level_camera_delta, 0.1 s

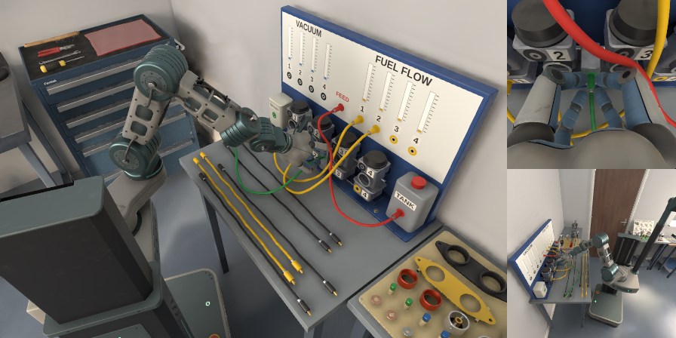R 149 704 779, 64 66 40, -2 53 -85, 25, tips 0 -22 158, 21 0 157, 0 22 158, -22 0 157. Base. Camera 800, -5 70 72, 100 7 0

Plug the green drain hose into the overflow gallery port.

R484472490498497501504t500498500i507500500m500502500r499500500 B500500500
